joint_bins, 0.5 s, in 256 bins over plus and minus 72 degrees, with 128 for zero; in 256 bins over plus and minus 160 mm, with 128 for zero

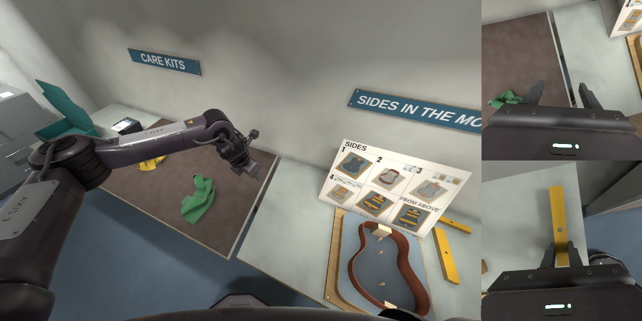R joints 100 62 133 90 26 -3 61, 21 -670 861, -14 -20 -97, -84 55 0, 23. L joints 83 19 -89 89 -64 -16 -72, 547 -56 1053, 30 -32 -90, -73 -68 0, 70. Torso joints 850. Base. Camera 134 -7 1561, 68 -2 -73, -3 -100 0

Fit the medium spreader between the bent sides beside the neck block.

141 106 104 147 141 128 133 1 128 128 128 128 128 128 128 162 128 128 128 128
